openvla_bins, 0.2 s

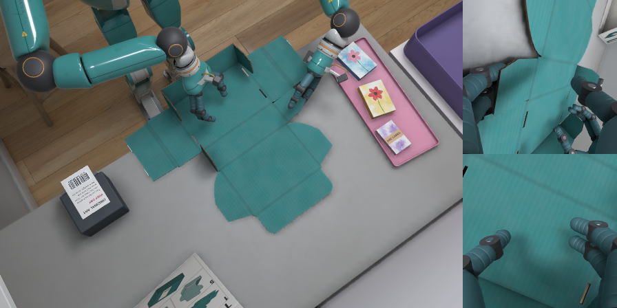R -42 -135 1170, 40 52 75, -46 83 -32, 66, tips 0 -42 146, 12 41 146, -12 41 146. L 176 -144 1176, -47 80 38, -35 22 -91, 71, tips 0 44 146, 12 -43 146, -12 -44 146. Base. Camera 1948, 1 -29 -96

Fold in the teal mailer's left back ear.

139 135 138 115 135 102 135 128 128 128 128 128 128 128 128 128 128 129 126 131 132 127 142 128 128 128 128 128 128 128 128 128 128 128 128
